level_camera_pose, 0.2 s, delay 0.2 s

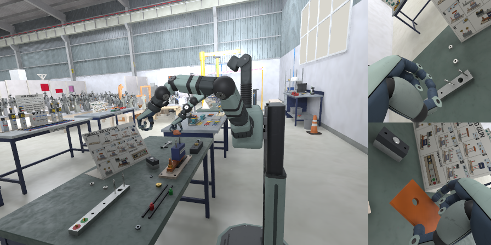R -77 345 1394, 0 100 0, -97 0 -23, 29, tips 13 12 92, 13 69 92, 5 38 53, -9 36 47. L -194 206 889, -1 100 1, 99 1 -11, 0, tips 14 -34 90, 17 -43 91, 6 -37 57, -8 -35 51. Base. Camera 518, -1 19 98, 100 6 0
R481586599500600500403500477029t500500500i500500500m500500500r500500500 L452551472499600501599501489000t500500500i500500500m500500500r500500500 B500500500

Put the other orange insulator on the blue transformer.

R475577583501600500400501495015t500511497i502487497 Lt501499500i500502499
